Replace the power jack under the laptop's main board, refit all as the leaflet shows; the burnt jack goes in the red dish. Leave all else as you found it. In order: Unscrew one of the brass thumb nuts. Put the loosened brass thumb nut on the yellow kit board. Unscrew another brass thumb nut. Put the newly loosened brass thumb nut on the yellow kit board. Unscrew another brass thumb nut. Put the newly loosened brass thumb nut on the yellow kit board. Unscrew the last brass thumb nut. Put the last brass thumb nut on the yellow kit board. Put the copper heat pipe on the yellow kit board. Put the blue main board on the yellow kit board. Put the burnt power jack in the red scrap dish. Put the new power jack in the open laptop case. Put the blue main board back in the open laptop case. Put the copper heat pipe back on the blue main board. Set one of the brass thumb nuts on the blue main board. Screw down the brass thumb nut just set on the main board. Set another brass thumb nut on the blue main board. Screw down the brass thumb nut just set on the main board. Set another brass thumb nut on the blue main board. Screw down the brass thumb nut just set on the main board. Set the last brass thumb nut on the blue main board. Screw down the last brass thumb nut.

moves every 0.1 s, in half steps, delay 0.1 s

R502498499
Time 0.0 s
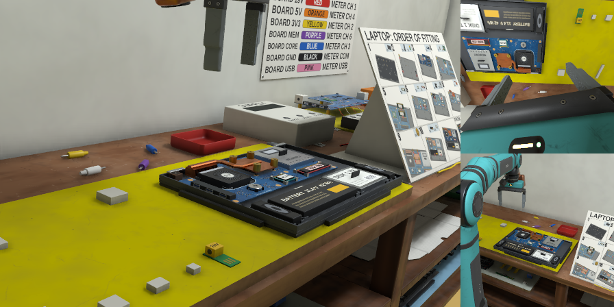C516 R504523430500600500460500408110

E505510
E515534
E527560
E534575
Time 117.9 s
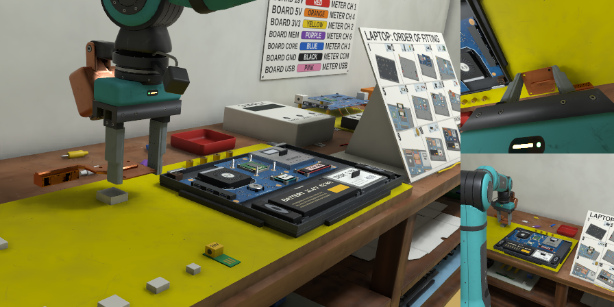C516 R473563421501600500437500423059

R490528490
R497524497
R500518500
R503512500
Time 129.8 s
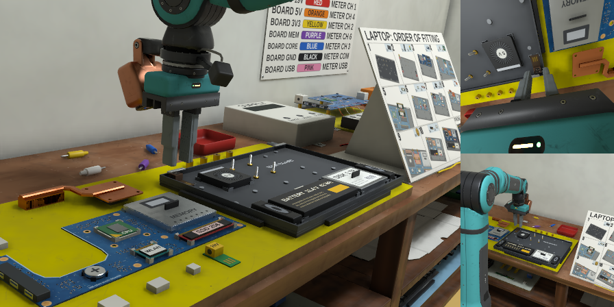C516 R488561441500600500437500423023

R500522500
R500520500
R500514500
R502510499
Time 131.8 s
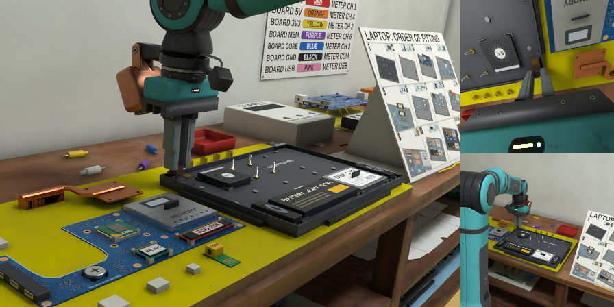C516 R487561442500600500442500418015

R509488580500406500500
R512494608500392500500
R512496624500388500500
R514498633502388500500
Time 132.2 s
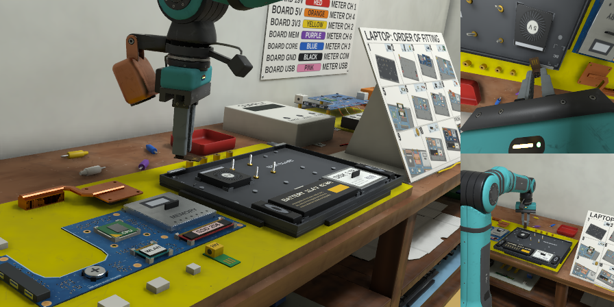C516 R489559457500600500495500400015

R513498635502388500500
R514498636502388500500
R513498634500390500500
R514498633500406500500
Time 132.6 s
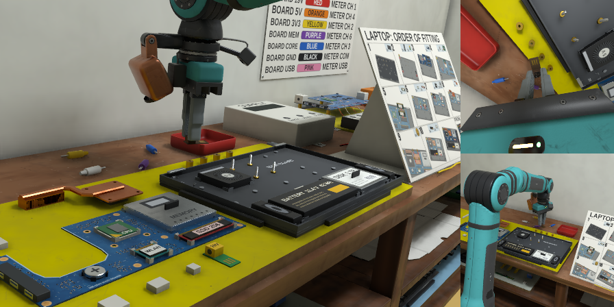C516 R491559481500600500560500420015

R514498632501428499500
R512500623502458499500
R512504606502480499500
R507514575
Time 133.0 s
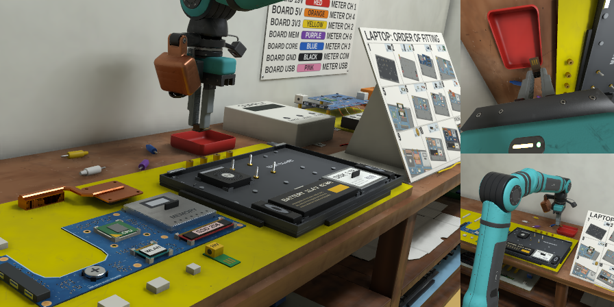C516 R493560504500600499587499450015

R505522545
R502520520
hold
hold
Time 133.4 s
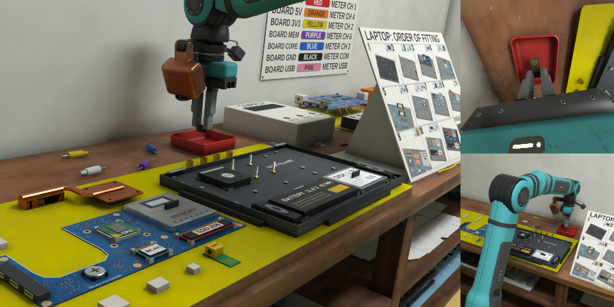C516 R494563513500600500587499451015

hold
R502502495
R501510493
R502518495
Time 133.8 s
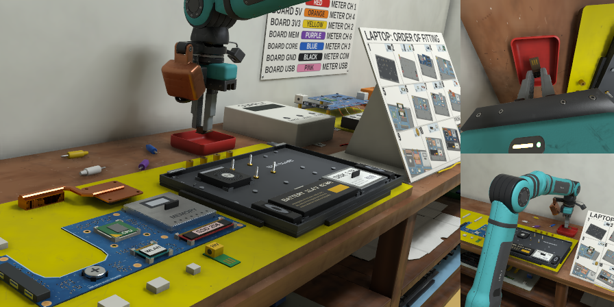C516 R494564512500600500587500451015

R500522496
R501524497501500502500
R501522497
R501518497
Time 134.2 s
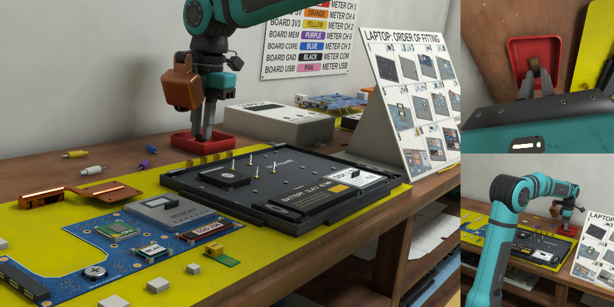C516 R494569512500600500587500451015

R500512500
R499506498
R501502497500500500510
R501498497500500500508
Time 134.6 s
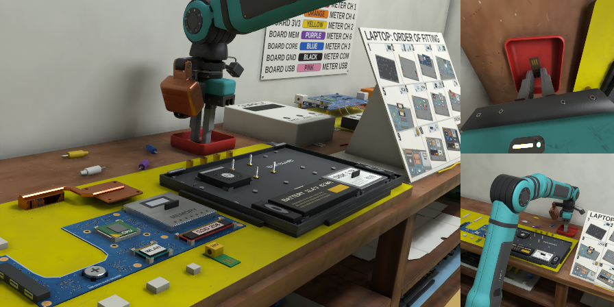C516 R494571512500600500587500451024

hold
hold
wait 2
R501488497
R501478497
